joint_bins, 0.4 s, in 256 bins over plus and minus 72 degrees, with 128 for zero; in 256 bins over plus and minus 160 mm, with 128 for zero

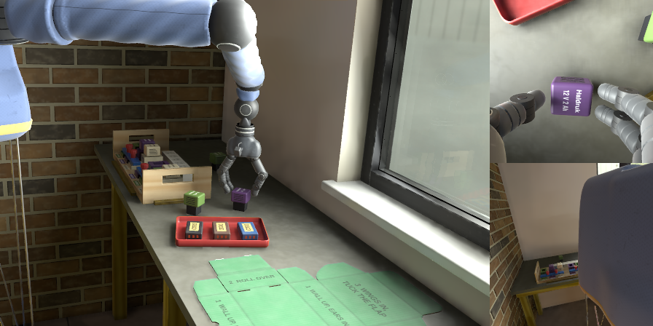R joints 97 61 -119 102 -67 -2 15, 698 -490 935, 0 0 -100, -41 91 0, 65, tips 0 -45 177, 15 43 178, -15 43 178. Torso joints 845. Base. Camera -558 -1624 1518, 71 64 -28, 68 -73 6

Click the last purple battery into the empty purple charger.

126 127 128 127 130 127 128 110 128 128 128 128 128 128 128 128 128 128 128 128 128
